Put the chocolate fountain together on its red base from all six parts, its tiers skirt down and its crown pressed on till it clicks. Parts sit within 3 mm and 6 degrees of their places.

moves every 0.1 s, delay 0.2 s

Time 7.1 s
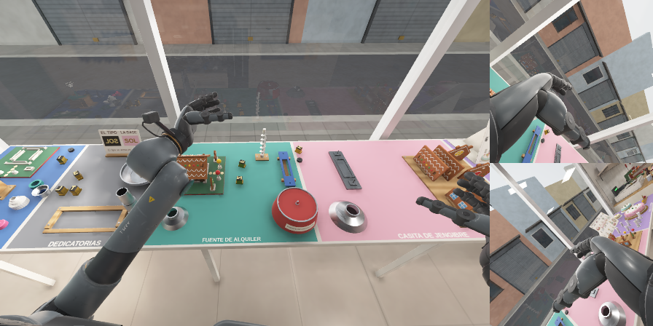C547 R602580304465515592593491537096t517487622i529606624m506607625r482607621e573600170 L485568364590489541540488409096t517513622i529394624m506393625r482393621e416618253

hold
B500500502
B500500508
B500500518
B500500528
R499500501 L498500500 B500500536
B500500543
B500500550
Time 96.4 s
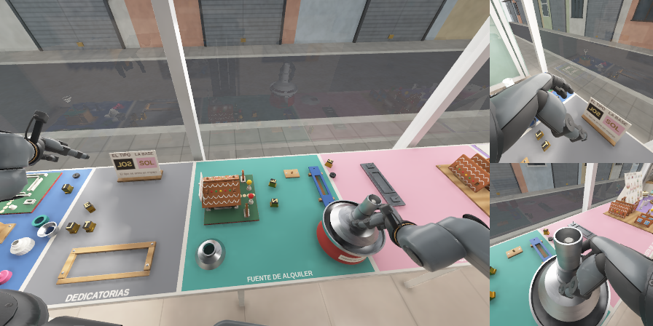C547 R594641324460583539577508563033t517512624i526578625m506545564r486543556e625579208 L370601355521581555593500464080t517502624i528405625m506405624r487460567e384521240

Rt500493500i501508500m500499504r500498504
Rt500492500i501510500m500500506r500497506
R500500500m500500506r500498507
Rm500500506r500499506
Rt500499500m500499504r500500504
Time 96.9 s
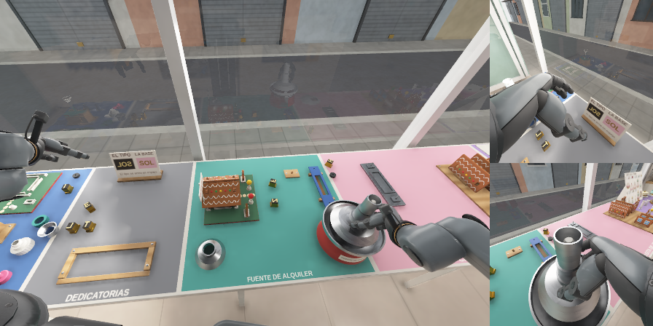C547 R594641324460583539577508563044t517505624i527587625m506545568r487541561e625579208 L370601355521581555593500464080t517502624i528405625m506405624r487460567e383521240

Rm500499505r500500503
R501497499m500500504
R503493496m500500504
R508488489
R516484479m500501500
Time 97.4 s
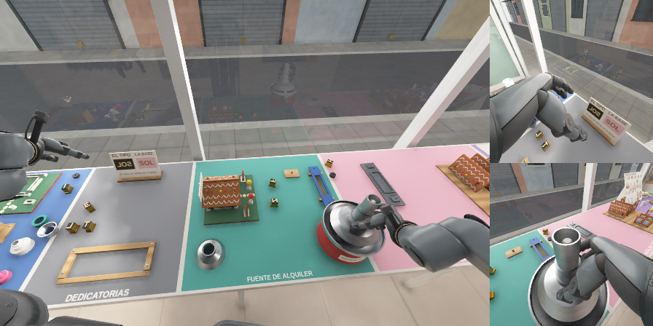C547 R594640323460583539577508563047t517503624i527589625m506544576r487540567e625578207 L370601355521581555593500464080t517502624i528405625m506405624r487460567e383521240

R521482472m500500499e499465472
R523483470e495466468
R520487474m500500499
R514491482
R508495491
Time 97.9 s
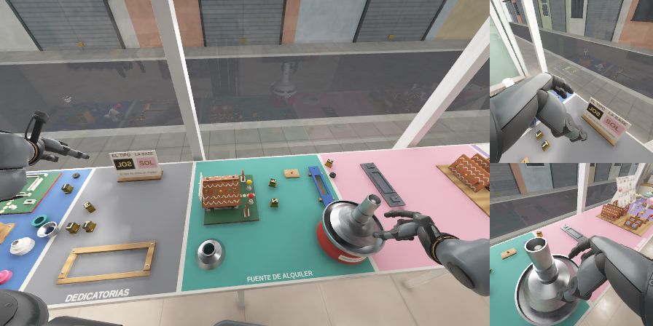C547 R604632311460583539577508563047t517503624i527589625m506544576r487540567e625564197 L370601355521581555593500464080t517502624i528405625m506405624r487460567e383521240

R504499497
hold
hold
hold
Re498507495
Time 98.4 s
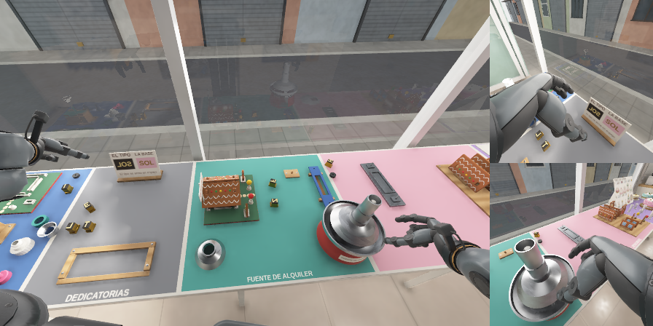C547 R607630308460583539577508563047t517503624i527589625m506544575r487540567e623559191 L370601355521581555593500464080t517502624i528405625m506405624r487460567e383521240

Re493520491
Re488531488
R500499500e485535488
Re482537489
Re481536491
R500500500501500500500e479535495
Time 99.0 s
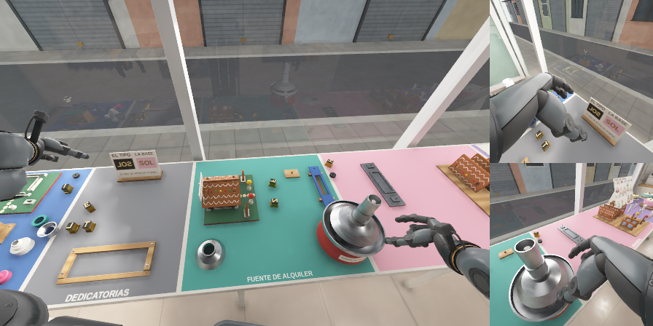C547 R607630308460583539577508563047t517503624i527589625m506544575r487540567e618570187 L370601355521581555593500464080t517502624i528405625m506405624r487460567e383521240

R500500500e485523496
Re493510499
R500500500
hold
hold
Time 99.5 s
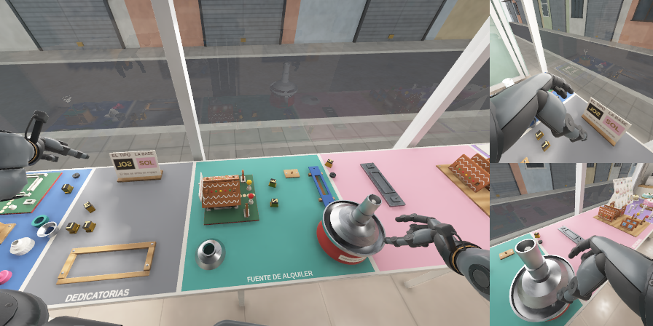C547 R607630307460583540577507563047t517503624i527589625m506544575r487540567e610584184 L370601355521581555593500464080t517502624i528405625m506405624r487460567e384521240

R497493501500498500500t500501500i500499500
R494484503500496500500t500503500i500496500
R489471506499494499500t500509500i499490500m500500498r500500498
R484460509499492499500t500501500i500501500m500499500r500500501
R480456511500490499500t500498500i500504500r500500501
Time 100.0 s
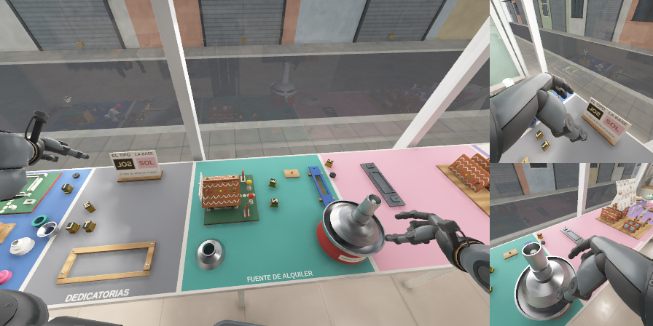C547 R605625308459583538575507566044t517505624i527586625m506544575r487540567e612583184 L370601355521581555593500464080t517502624i528405625m506405624r487460567e383521240

R476458511500489499500m500500501r500500501
R473466511500489498500
R470474512500489498500
R466484513499489499500
R462492513499489499500
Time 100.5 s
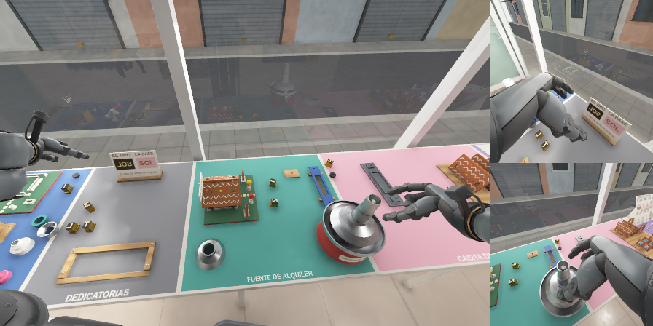C547 R592604314455584529562506579045t517505624i527588625m506544575r487540567e620576193 L370601355521581555593500464080t517502624i528405625m506405624r487460567e383521240

R458501513500489499500e513492533
R455508514500489499500e512493538
R452513514500489499500e511493543
R451517514500490499500e507501546
R451520513500490500500e500516545
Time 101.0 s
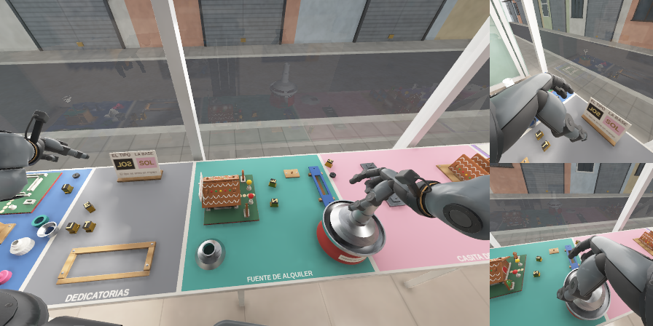C547 R570604321452586518544506589045t517505624i527588625m506544575r487540567e628571211 L370601355521581555593500464080t517502624i528405625m506405624r487460567e383521240

R451522512500489500500e493529543
R451523510500489499500e487535541
R450524508500489499500e483535538
R451526505500489499500e480533534
R452528503500489499500e478531529
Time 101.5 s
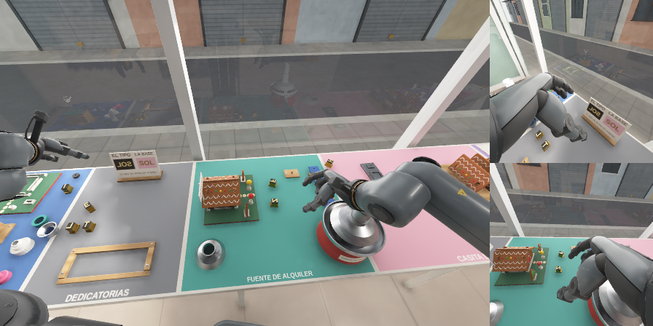C547 R543615326451587508526505596045t517505624i527588625m506544575r487540567e627580235 L370601355521581555593500464080t517502624i528405625m506405624r487460567e383521240

R453529501500489499500e476528526
R454530498500489499500e476525522
R456532495500490499500e475523519
R456532494500490499500e475522516
R456532492500489499500e474520515
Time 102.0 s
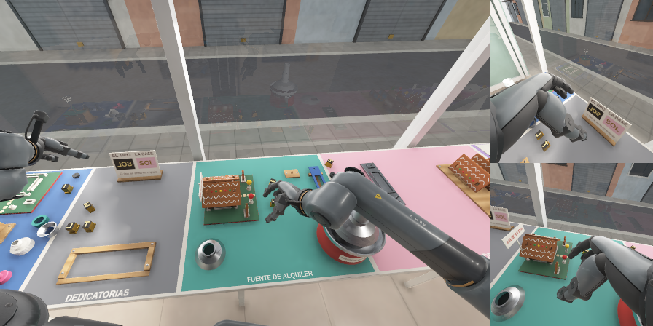C547 R518631326452588498506506600045t517505624i527588625m506544575r487540567e615596250 L370601355521581555593500464080t517502624i528405625m506405624r487460567e383521240

R456532491500489499500e473518514
R457532489500490499500e473516513
R458532488500490499500e472515512
R460531487500490499500e472514510
R463528487499490499500e474512509
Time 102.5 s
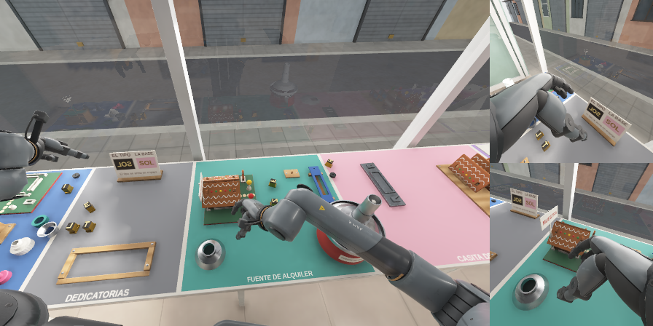C547 R494649321456589488486506599045t517505624i527588625m506544575r487540567e600606259 L370601355521581555593500464080t517502624i528405625m506405624r487460567e383521240

R472521490500493500500e480508507
R482513493500496500500e487504504
R492506496500498500500e494502501
hold
hold
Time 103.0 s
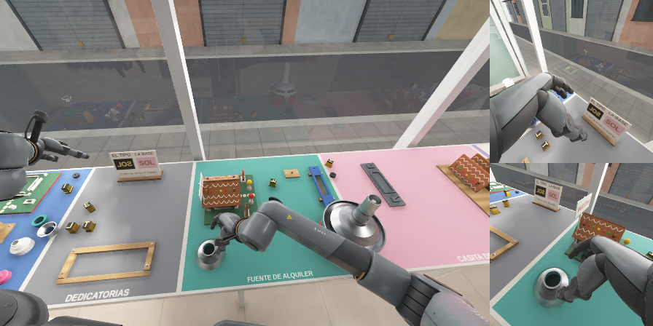C547 R479660315459589482473507596045t517505624i527588625m506544575r487540567e588611263 L370601355521581555593500464080t517502624i528405625m506405624r487460567e384521240

hold
hold
R499503499
R497506498
R494511496
R491515494
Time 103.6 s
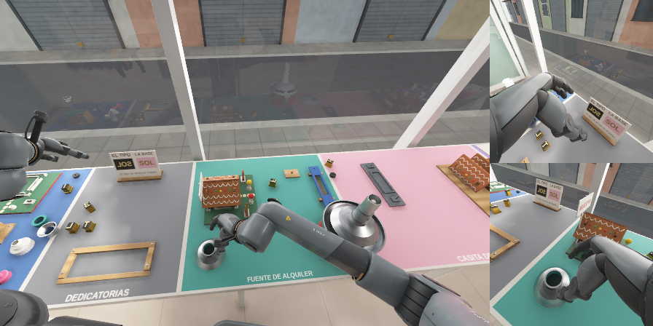C547 R479661315459590482473507596045t517505624i527588625m506544575r487540567e587612263 L370601355521581555593500464080t517502624i528405625m506405624r487460567e384521240

R491517494
R491516495
R492514495
R494513496
R495509498
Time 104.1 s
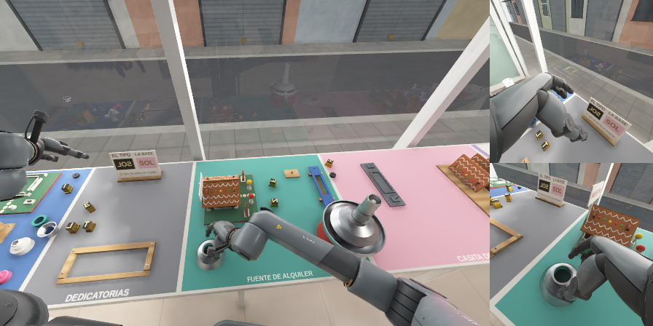C547 R474669312459589482473507596045t517505624i527588625m506544575r487540567e583614262 L370601355521581555593500464080t517502624i528405625m506405624r487460567e384521240

R497505499
R499503499
hold
hold
hold
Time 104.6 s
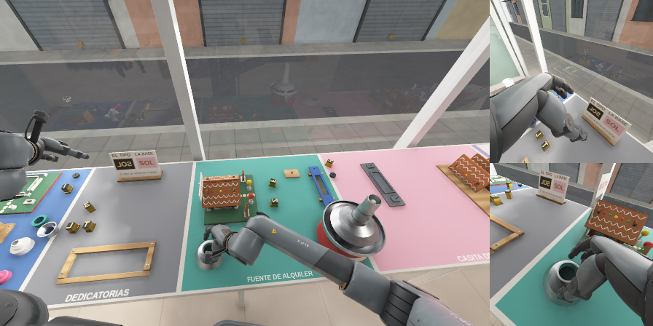C547 R472673311459589482473507596045t517505624i527588625m506544575r487540567e581615261 L370601355521581555593500464080t517502624i528405625m506405624r487460567e384521240

Rt500504500i499495500
hold
Rt500504500i500495500
Rt500503500i500495500
Ri500495500
Rt500502500i500495500
Rt500503500i500495500
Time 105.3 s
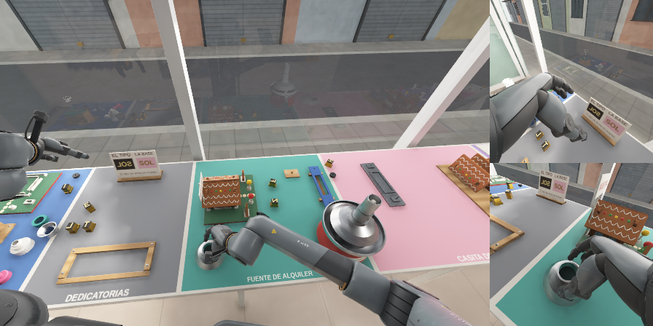C547 R472673311459589482473507596037t517509624i527582625m506544575r487540567e581615261 L370601355521581555593500464080t517502624i528405625m506405624r487460567e384521240

Rt500503500i500495500
Rt500503500i500495500
Rt500504500i500495500
Rt500504500i500495500
Rt500501500i500499500
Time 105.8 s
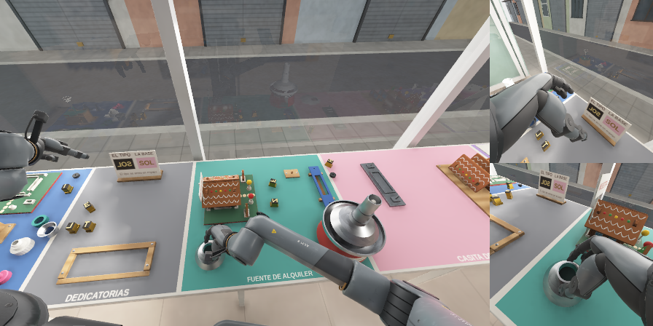C547 R472673311459589482473507596030t517513624i526574625m506544575r487540567e581615261 L370601355521581555593500464080t517502624i528405625m506405624r487460567e384521240

Rt500507499i499492498m500500499r500500499
Rt501515498i499485496m500500497r500500497
Rt501520497i498481495
Rm500500497r500500497
Rt503521496i498480494m500500497r500500497
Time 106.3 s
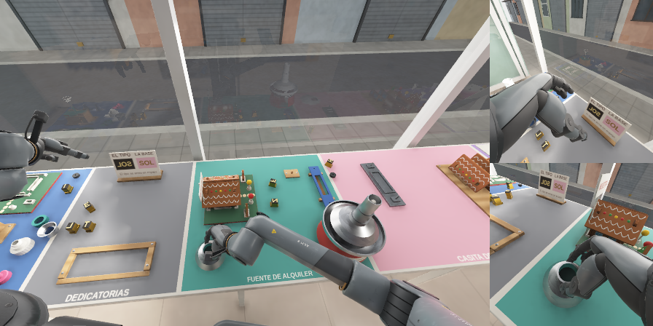C547 R472673311459590482473507596026t516515623i526571625m506544573r487540565e581615261 L370601355521581555593500464080t517502624i528405625m506405624r487460567e384521240

Rm500500497r500500497
R500498500m500500497r500500497
R500494500
R503488501500501500500m500500497r500501497
R507481504500502500500e506498498
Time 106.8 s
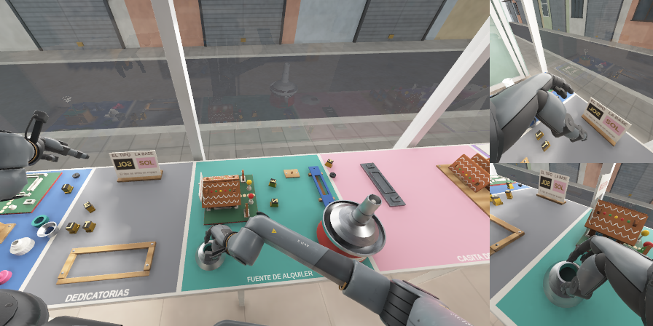C547 R472672311459590482473507596025t515516623i526571625m506544568r487540560e581615261 L370601355521581555593500464080t517502624i528405625m506405624r487460567e384521240

R515475508500504500500t505520497m500500497r500501498e511497497
R524471512500506500500
R532469514500509500500m500501498r500501499
R538469513500510500500
R541469511500510500500e527490489
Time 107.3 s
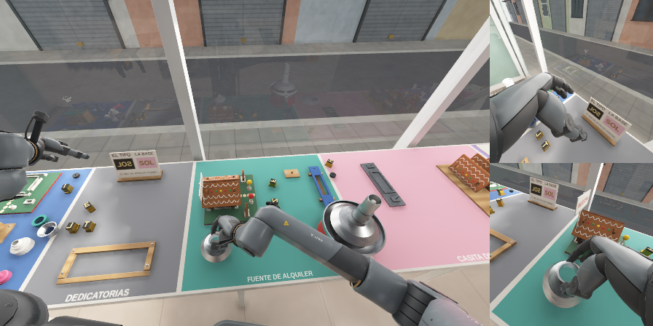C547 R480660315458590485480507598025t516516623i526571625m506544565r487542558e586614260 L370601355521581555593500464080t517502624i528405625m506405624r487460567e384521240

R542469510500511500500
R542469508500511500500
R542468508500511500500
R542469508500511500500e524485489
R542469508500511500500e522485488
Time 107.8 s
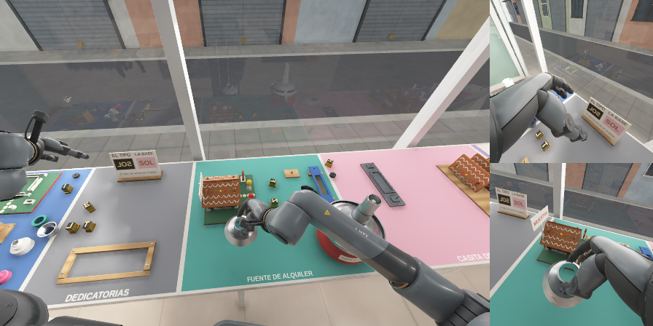C547 R502643321456589494500507600026t516516623i526571625m506545564r486542557e601607255 L370601355521581555593500464080t517502624i528405625m506405624r487460567e383521240

R543469507499510500500e522482488
R543469506499510500500e521480487
R543470504500511499500e521480486
R543470502500511499500e520479484
R542470500500511500500
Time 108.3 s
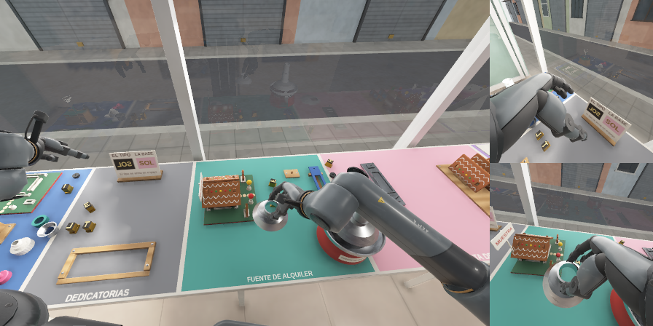C547 R525627326455589503520507598026t516516623i526571625m506545564r486542557e613598249 L370601355521581555593500464080t517502624i528405625m506405624r487460567e383521240

R543470497500511500500
R544471495500511500500
R544471493500511500500e515474474
R543472492500510500500e512477471
R544475490500510500500e508478467
